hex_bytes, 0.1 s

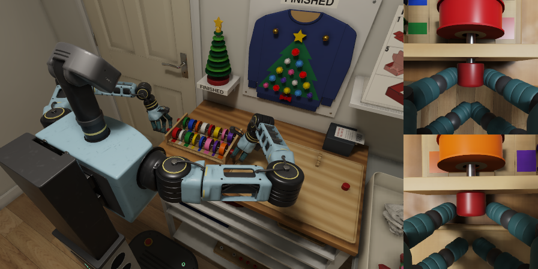R 126 766 721, -32 93 18, 47 -1 88, 25, tips 19 -20 130, 19 22 130, -19 9 128, -19 -10 128. L -209 765 902, 33 93 -15, -47 3 -88, 16, tips 18 16 129, 19 -17 131, -19 -5 130, -19 5 130. Base. Camera 802, -3 66 75, 100 4 0

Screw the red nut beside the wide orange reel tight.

7F98028006777F9766C6E8008008008008008008008128028007E98028078037FC66980076BFBA800800800800800800800800800800800800800800800
